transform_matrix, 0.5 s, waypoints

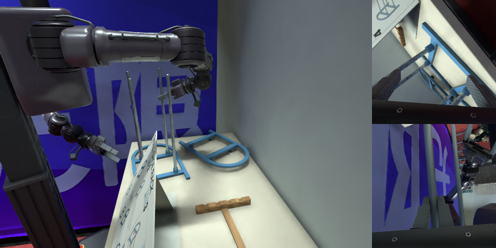R 434 35 317, -65 66 -38, -72 -70 0, 11. L 185 26 100, 62 -61 -49, 13 69 -71, 110. Base. Camera 47 -797 579, 48 78 -40, 84 -54 -5
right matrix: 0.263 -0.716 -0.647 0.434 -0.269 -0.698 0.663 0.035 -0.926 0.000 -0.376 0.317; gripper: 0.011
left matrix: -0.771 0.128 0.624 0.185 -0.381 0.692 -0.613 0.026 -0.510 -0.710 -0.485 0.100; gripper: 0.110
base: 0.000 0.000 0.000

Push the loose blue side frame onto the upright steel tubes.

right matrix: 0.261 -0.716 -0.648 0.438 -0.268 -0.698 0.664 0.030 -0.928 0.000 -0.374 0.319; gripper: 0.028
left matrix: -0.771 0.128 0.624 0.184 -0.380 0.693 -0.612 0.026 -0.511 -0.709 -0.486 0.100
